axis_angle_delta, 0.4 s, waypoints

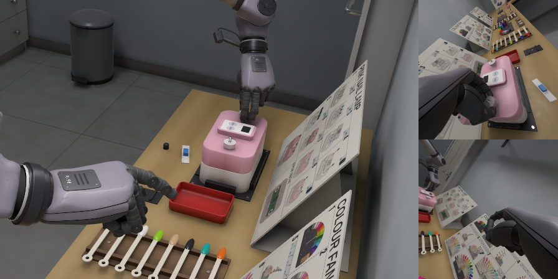R 329 -200 293, 35 33 -88, 64 60 48, 0, tips 32 78 95, 26 110 122, 5 41 64, -11 37 59, -27 36 54. L 329 460 118, -2 1 -100, -44 90 2, 18, tips 14 -30 124, 22 -64 125, 5 -63 124, -12 -41 58, -27 -38 54. Base. Camera 537 -690 759, -20 82 -53, 95 30 10

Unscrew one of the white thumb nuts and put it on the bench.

right rotation: -0.70 -0.44 -0.56 0.1; thumb: 0.0 0.1 0.0; index: 0.0 0.0 0.0; middle: 0.0 0.0 0.0; ring: 0.0 0.0 0.0; little: 0.0 0.0 0.0
left position: 0.0 -0.1 0.0; rotation: 0.00 -0.01 1.00 44.3; gripper: 0.4; thumb: 0.4 -2.3 -0.9; index: -0.1 1.3 -0.4; middle: 0.0 1.0 -0.4; ring: 0.0 -0.1 -0.2; little: 0.0 -0.1 -0.2
base: 0.0 0.0 0.0
